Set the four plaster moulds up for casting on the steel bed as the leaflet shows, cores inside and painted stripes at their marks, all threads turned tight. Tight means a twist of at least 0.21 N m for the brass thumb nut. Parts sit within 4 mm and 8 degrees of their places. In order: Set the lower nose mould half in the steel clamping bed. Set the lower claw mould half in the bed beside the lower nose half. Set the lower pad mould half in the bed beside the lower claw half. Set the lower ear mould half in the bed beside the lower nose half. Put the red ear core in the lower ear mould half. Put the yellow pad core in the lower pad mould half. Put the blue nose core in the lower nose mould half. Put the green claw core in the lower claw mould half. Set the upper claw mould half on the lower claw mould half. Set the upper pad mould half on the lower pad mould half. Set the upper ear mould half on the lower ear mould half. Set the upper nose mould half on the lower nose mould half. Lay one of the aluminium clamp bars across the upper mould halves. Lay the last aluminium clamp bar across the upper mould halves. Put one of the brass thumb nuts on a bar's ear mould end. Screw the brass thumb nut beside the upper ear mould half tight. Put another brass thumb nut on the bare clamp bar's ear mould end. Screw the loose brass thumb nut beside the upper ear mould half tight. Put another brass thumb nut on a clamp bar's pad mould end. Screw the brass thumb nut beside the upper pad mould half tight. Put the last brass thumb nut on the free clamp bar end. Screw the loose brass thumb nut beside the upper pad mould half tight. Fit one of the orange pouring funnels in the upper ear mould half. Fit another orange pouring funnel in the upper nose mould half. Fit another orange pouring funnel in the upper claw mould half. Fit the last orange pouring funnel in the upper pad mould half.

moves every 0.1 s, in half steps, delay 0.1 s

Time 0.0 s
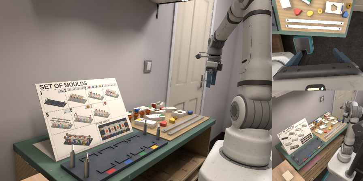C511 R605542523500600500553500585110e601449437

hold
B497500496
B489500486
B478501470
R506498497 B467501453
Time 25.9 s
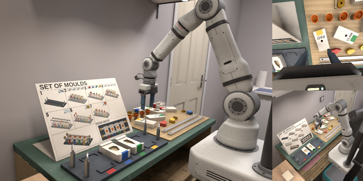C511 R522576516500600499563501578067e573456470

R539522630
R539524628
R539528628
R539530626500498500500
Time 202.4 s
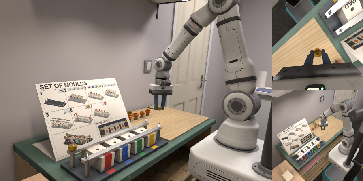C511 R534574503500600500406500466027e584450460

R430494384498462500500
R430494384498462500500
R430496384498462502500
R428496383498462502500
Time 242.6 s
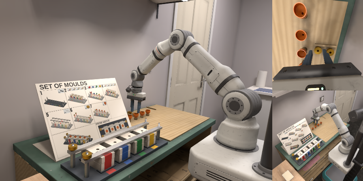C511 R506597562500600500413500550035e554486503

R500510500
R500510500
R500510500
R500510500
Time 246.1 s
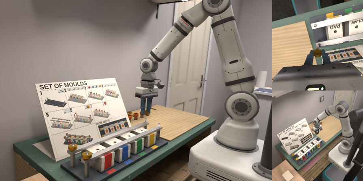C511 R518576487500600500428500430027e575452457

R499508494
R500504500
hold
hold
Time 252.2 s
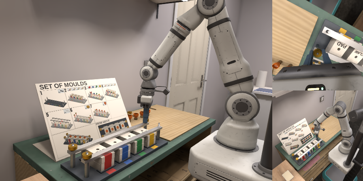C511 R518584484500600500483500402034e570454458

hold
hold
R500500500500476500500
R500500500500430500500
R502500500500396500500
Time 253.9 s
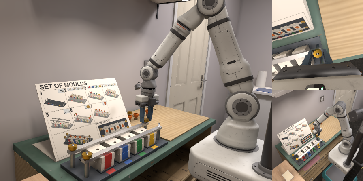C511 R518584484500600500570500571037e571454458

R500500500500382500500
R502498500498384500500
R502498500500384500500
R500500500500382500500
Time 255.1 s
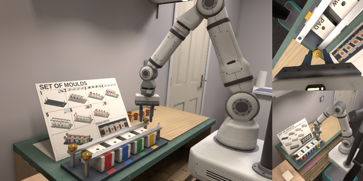C511 R518584484501600500402501481037e570454458

R500500500500452500500
hold
hold
hold
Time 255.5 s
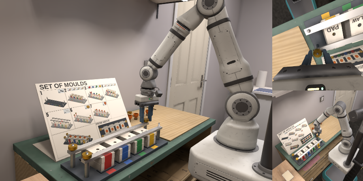C511 R518584484501600500418500442037e570454458

R502498500500502500485
hold
R500500500500500500500
hold
hold
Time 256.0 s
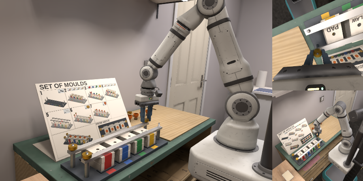C511 R518584484501600500418500443027e570454458

hold
R500500500500526500494
R500500500500570500500
R500500500500604500500
R500500500500614500500
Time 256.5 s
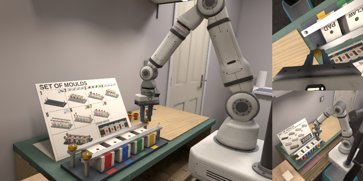C511 R518584484501600500407500463027e570454458

R500500500500616500500
R500500500500618500500
R500500500500618500500
R500500500500616498500
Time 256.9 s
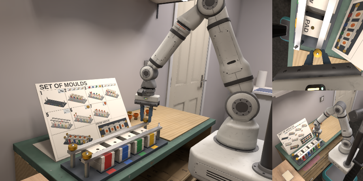C511 R518584484500600500410500544027e571454458

R500500500500616498500
R500500500500618500500
R500500500500618500500
R500500500500618498500
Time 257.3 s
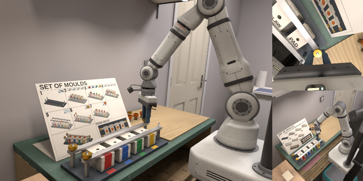C511 R518584484500600500473500596027e571454458

R500500500500616498500
R500500500500616500500
R500500500500618500500
R500500500500618500500
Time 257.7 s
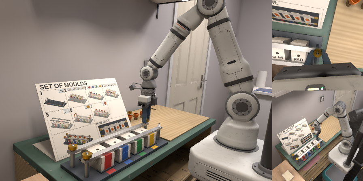C511 R518584484500600500554500584027e570454458

R500500500500618500500
R500500500500616498500
R500500500500616498500
R500500500500618498500
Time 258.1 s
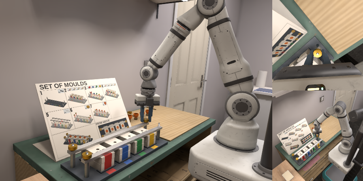C511 R518584484500600500599500515027e570454458

R500500500500618498500
R500500500500618498500
R500500500500616498500
R500500500500616500500
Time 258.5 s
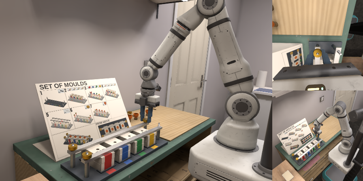C511 R518584484500600500577500436027e570454458

R500500500500618500500
R500500500500618500500
R500500500500592500500
R500500500500546500500
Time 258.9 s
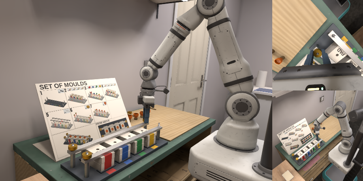C511 R518584484500600500503500400027e570454458

R500500500500514500500
hold
hold
R500500500500500500510
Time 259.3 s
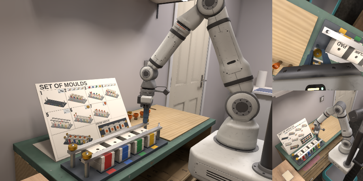C511 R518584484500600500482500402027e570454458

hold
hold
hold
R500500500500474500500
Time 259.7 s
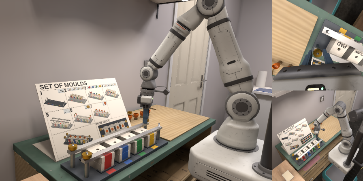C511 R518584484500600500482500402037e570454458

R500500500500430500500
R500500500500396500500
R500500500500384500500
R502500500500382500500
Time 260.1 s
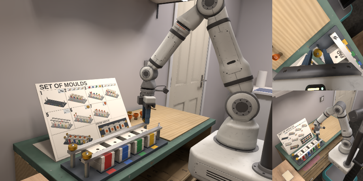C511 R518584484500600500535500406037e570454458

R500500500500382500500
R500500500498384500500
R500500500498384500500
R500498500500384500500
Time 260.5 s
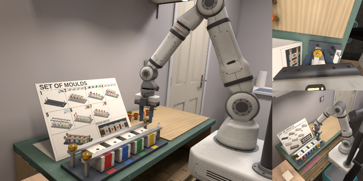C511 R518584484500600499593499464037e570454458

R500498500500382500500
R500500498500382500500
R500500500500384500500
R502500500500384500500
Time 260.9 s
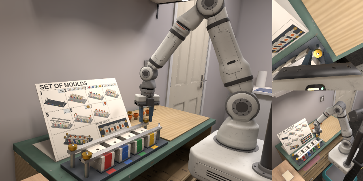C511 R518584484501600500589500546037e570454458

R502500500500382500500
R500500500500382500500
R500500500500384500500
R500500500500384500500
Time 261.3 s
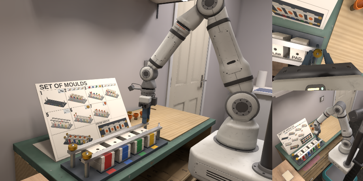C511 R518584484501600500524500597037e570454458

R500500500500382500500
R500498500500382500500
R500498500498384500500
R500500500498384500500
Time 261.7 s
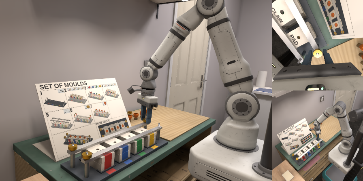C511 R518584484501600500444500583037e570454458

R500500500500382500500
R500500500500382502500
R500500500500384502500
R500500500500384500500
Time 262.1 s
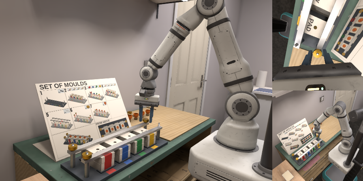C511 R518584484500600499401500513037e570454458

R500500500500382500500
R500498500500408500500
R502498500500454500500
R500500500
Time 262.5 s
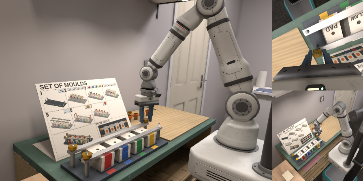C511 R518584484501600500417500444037e570454458

hold
R500500500500500500500
hold
hold
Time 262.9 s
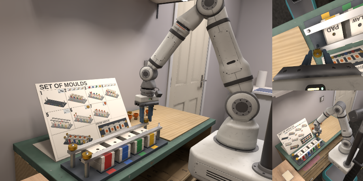C511 R518584484501600500418500443037e570454458

R500500500500500500485
hold
hold
hold
hold
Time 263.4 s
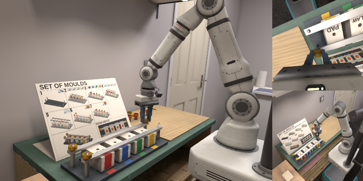C511 R518584484501600500418500443027e570454458

hold
R500500500500526500494
R500500500500570500500
R500500500500604500500
R500500500500616500500
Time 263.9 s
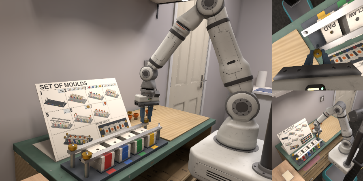C511 R518584484501600500407500462027e570454458

R500500500500616500500
R500500500500616500500
R500500500500618500500
R500500500500618498500
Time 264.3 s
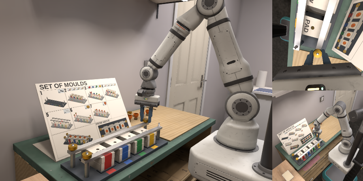C511 R518584484500600499410500543027e570454458

R500500500500618498500
R500500500500616498500
R500500500500616498500
R500500500500618498500
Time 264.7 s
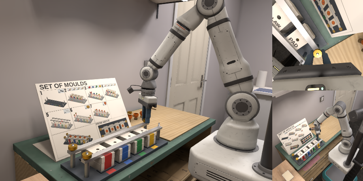C511 R518584484500600500473501596027e570454458

R500500500500618500500
R500500500500616500500
R500500500500616498500
R500500500500618498500
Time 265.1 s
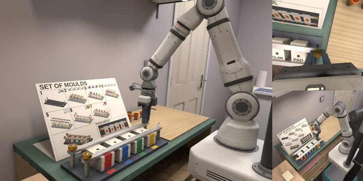C511 R518584484500600500554500584027e570454458

R500500500500618498500
R500500500500618500500
R500500500500618498500
R500500500500616498500
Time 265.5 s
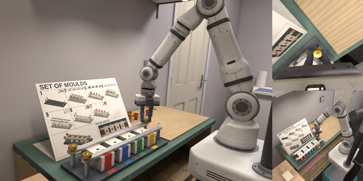C511 R518585484500600500599500515027e570454458

R500500500500616498500
R500500500500618498500
R500500500500618498500
R500500500500616498500
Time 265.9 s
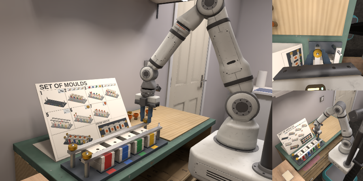C511 R518585484500600500577500436027e570454458

R500500500500616500500
R500500500500618500500
R500500500500592500500
R500500500500548500500
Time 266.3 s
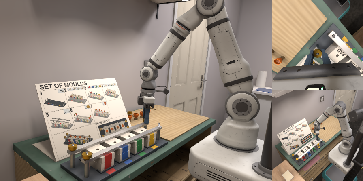C511 R518585484500600500503500400027e570454458

hold
hold
hold
R500500500500500500510
hold
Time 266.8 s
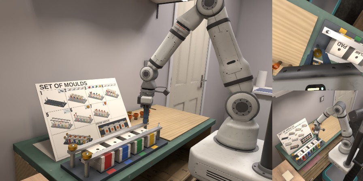C511 R518585484500600500482500402027e570454458

hold
hold
R500498500500474500500
R500498500500428500500
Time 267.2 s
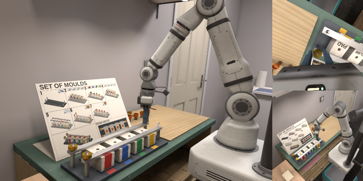C511 R518585484500600500482500402037e570454458

R500500500500396500500
R500500500500386500500
R500500500500384500500
R500500500500382500500
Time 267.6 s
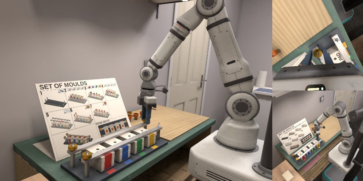C511 R518585484500600500544500410037e570454458

R500500500500382500500
R500500500500384500500
R500498500498384500500
R502498500498382500500
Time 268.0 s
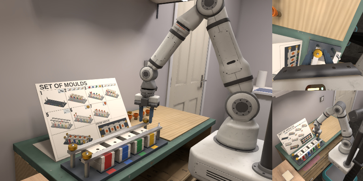C511 R518585484500600500597500474037e570454458

R500500500500382500500
R500500500500384500500
R500500500500384500500
R500500500500382500500
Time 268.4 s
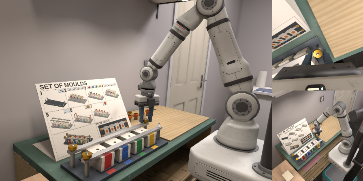C511 R518585484501600500584500555037e570454458

R502500500500382500500
R500500498500384500500
R500500500500384500500
R500500500500382500500
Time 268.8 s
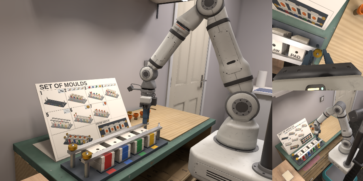C511 R518585484501600500514500599037e570454458

R500498500500382500500
R500498500500384500500
R500500500500384500500
R500500500498382500500
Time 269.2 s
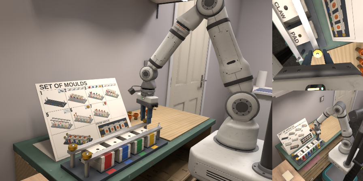C511 R518584484501600500435500576037e570454458

R500500500498382500500
R500500500500384502500
R500500500500384502500
R500498500500382500500
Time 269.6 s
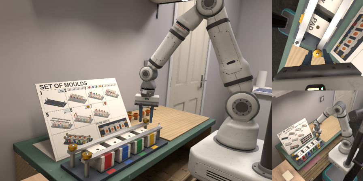C511 R518585484500600500400500502037e570454458

R500500500500408500500
R500500500500454500500
hold
hold
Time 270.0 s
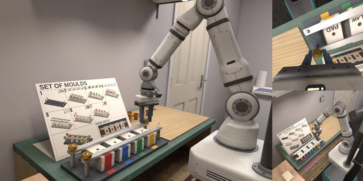C511 R518585484501600500418500443037e570454458

R500500500500500500500
hold
hold
R500500500500500500485
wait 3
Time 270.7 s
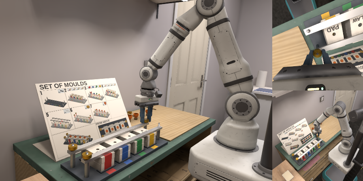C511 R518585484501600500418500443027e570454458

hold
hold
R500498500500526500494
R500498500500570500500
R500498500500604500500
